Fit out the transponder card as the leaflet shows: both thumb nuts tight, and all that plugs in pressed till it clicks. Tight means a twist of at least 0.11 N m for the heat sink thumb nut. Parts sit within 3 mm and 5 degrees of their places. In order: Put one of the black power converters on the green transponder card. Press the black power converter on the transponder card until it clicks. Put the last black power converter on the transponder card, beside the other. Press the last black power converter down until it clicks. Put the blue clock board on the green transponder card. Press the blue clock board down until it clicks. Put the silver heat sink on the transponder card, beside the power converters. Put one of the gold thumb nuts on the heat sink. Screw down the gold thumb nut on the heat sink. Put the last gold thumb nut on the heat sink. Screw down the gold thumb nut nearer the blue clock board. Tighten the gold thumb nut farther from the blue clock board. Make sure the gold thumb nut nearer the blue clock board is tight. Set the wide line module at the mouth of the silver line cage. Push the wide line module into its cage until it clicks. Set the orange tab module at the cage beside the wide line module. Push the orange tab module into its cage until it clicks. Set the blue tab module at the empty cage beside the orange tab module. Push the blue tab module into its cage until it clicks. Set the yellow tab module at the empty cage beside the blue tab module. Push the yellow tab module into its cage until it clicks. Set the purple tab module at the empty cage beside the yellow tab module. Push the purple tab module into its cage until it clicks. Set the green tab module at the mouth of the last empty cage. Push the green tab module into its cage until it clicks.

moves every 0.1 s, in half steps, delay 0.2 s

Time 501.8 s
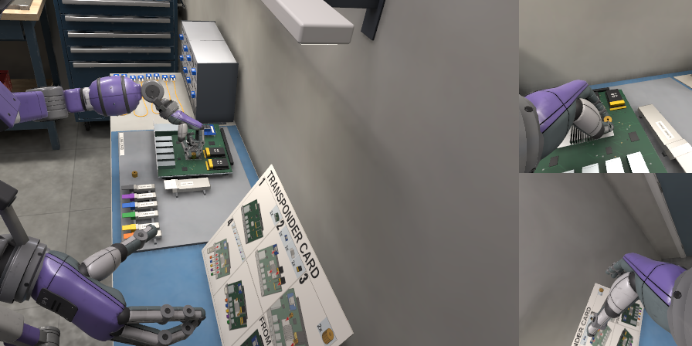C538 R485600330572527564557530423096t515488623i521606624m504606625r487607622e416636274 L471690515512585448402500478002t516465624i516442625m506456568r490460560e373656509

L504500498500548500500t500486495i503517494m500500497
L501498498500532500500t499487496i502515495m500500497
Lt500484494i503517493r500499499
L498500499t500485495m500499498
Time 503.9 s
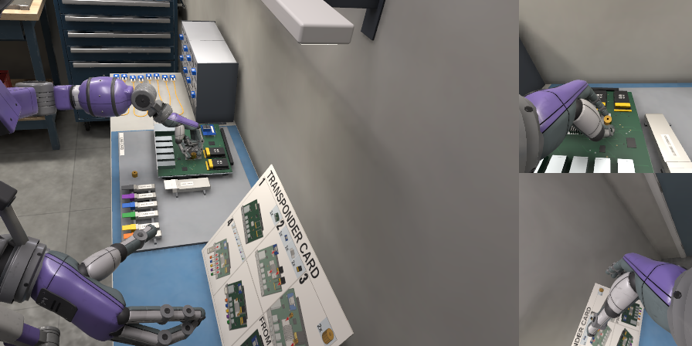C538 R485600330572527564557530423096t515488623i521606624m504606625r487607622e416636274 L470690515531585457419500441009t516471624i515435626m506458571r491460565e361651512

Lm500499501
Lm500499501
Lm500499501
Lm500499502
hold
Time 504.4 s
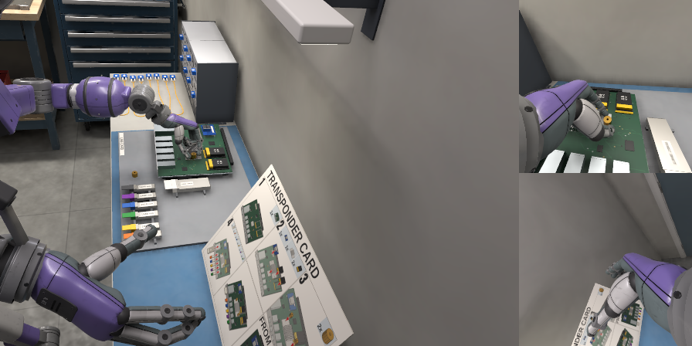C538 R485600330572527564557530423096t515488623i521606624m504606625r487607622e416636274 L470690515533585458421500439010t516471624i515435626m506457573r490460566e360651512

Lt499499501i500504500
L500500500500502500500t499497501i500506500
L502500501t499496501
L502500501500504500500t500499500
Lt501488496i502512496m500500499r500500499
L500500500500504500500t500496499i500502499m500499500r499500500
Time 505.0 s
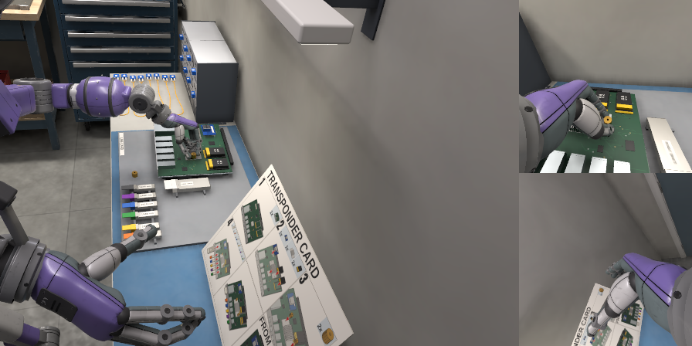C538 R485600330572527564557530423096t515488623i521606624m504606625r487607622e416636274 L471690515532585457420500440005t515468625i515440626m506457574r490460566e361651512

L500500500500506500500
L502500501500518500500t501492498i502509498
L503500502502534501500t502482494i504520493m500500497r500500497
L504500501500544500500t503473489i506528487
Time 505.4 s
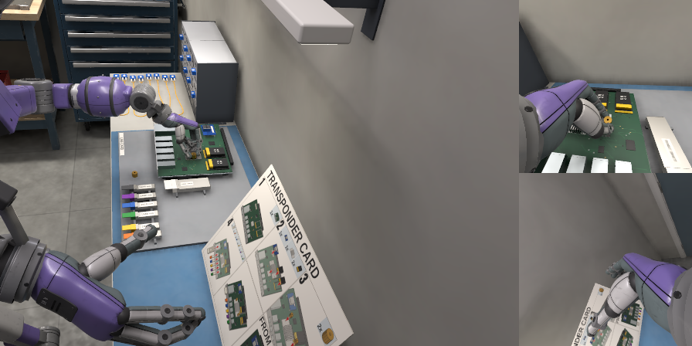C538 R485600330572527564557530423096t515488623i521606624m504606625r487607622e416636274 L470690515530585456417500444004t515467625i515440626m506456574r490460566e362652512

L504500501500548500500t501477491i503524489m500500497
L505500503500550500500t501482494i502518493m500500497r500500497
L505500503500552500500t500485495i502515495m500500497
L506500502500552500500t499487495i500512495m500500497r500500497
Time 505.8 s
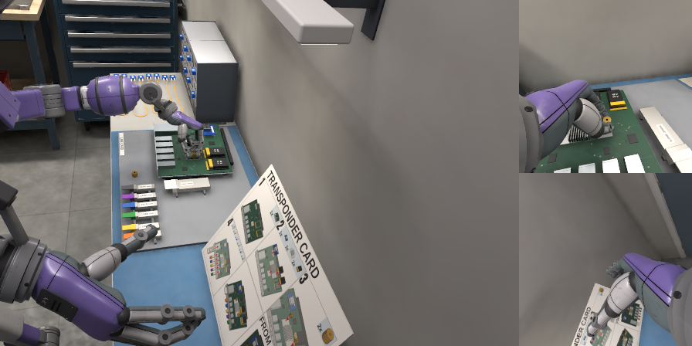C538 R485600330572527564557530423096t515488623i521606624m504606625r487607622e416636274 L471690515514585449403500474002t516466624i517443625m506456571r490460563e373655510

L504500501502550501500t499490497i501510497m500500497r500499497
L503500500503530500500t498492498i501507498m500500497
Lm500500497r500499498
L497500500t498493498i501506498m500500497r500499498
